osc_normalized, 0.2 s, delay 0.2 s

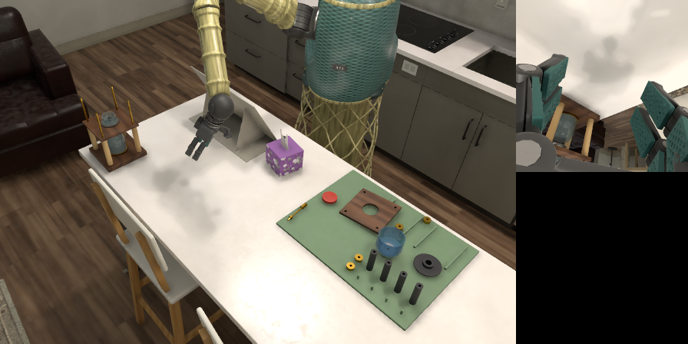R 742 -414 195, -1 -45 -89, 100 -4 1, 76. Base. Camera 1894 194 1250, -70 -23 -67, -31 95 1

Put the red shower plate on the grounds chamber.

[-0.049, 0.331, -0.068, 0.090, 0.005, 0.099, -0.35, 0.000, 0.000, 0.000]
